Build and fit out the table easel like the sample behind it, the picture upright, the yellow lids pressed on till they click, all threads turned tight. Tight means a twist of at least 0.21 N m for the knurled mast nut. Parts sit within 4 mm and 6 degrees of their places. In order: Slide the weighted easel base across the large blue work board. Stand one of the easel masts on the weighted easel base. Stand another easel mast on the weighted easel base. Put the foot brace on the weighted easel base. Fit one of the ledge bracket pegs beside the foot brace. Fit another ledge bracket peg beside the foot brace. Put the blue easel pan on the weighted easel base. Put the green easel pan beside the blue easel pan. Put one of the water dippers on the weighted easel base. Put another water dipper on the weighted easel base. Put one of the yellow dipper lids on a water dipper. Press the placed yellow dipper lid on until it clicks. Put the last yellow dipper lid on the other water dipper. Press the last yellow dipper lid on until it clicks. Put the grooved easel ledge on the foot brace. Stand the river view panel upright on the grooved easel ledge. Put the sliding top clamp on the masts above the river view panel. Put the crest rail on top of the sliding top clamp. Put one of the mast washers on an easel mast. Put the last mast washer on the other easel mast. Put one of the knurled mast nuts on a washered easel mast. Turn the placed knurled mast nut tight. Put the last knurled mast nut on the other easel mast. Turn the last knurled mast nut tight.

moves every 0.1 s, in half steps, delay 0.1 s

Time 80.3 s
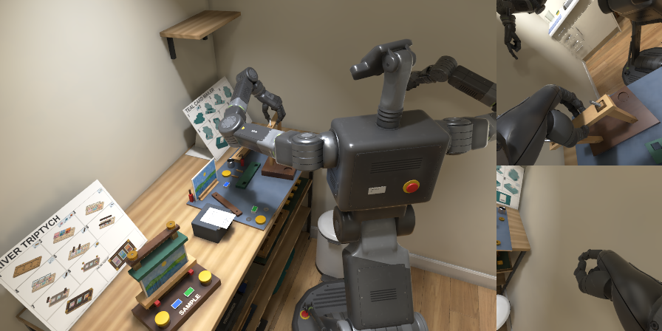C537 R655672590492597525472474592000t532578595i528610621m506540564r490538559l478537555e723659508 L518695592505599515405500532021t515471624i524435626m506435625r490457556l478458551e479665525

L499498497
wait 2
L499504497
L499510497
L499514497
L499516497e497500497
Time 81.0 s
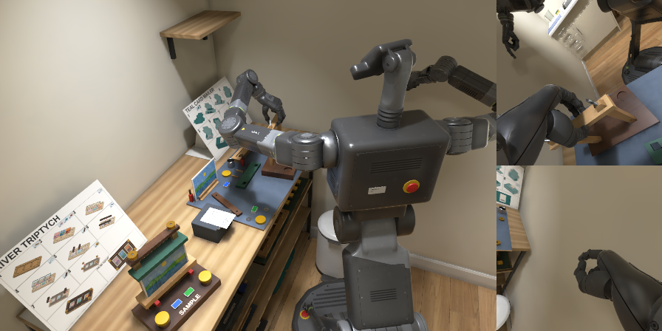C537 R655672590492597525472474592000t532578595i528610621m506540564r490538559l478537555e723659508 L518697592505599515405500532021t515471624i524435626m506435625r490457556l478458551e479666524

L499526497
L501540498
L501560498
L501572498
L499578497
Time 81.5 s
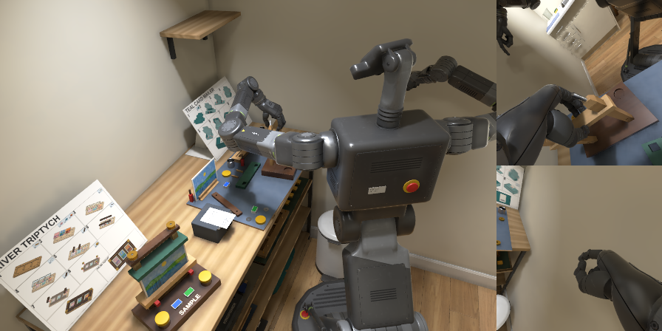C537 R655672590493597525472474592000t532578595i528610621m506540564r490538559l478537555e723659507 L518706592505599515405500532021t515471624i524435626m506435625r490457556l478458551e479669523

L501578498
L501578498
L501578498
L501580498e511526500
L499576497
